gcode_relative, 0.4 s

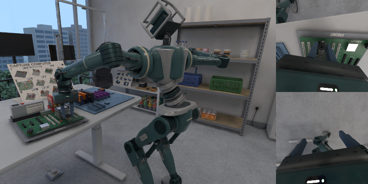R 140 -498 167, 1 1 -100, -91 -42 -1, 110. L 151 593 61, 0 0 -100, 7 100 0, 28. Base. Camera -645 826 413, 72 -64 -28, -66 -75 3

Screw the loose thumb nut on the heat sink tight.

T2 G91 G1 X-0.4 Y0.1 Z-0.3 A-0.1 B0.0 C7.5 S28.2
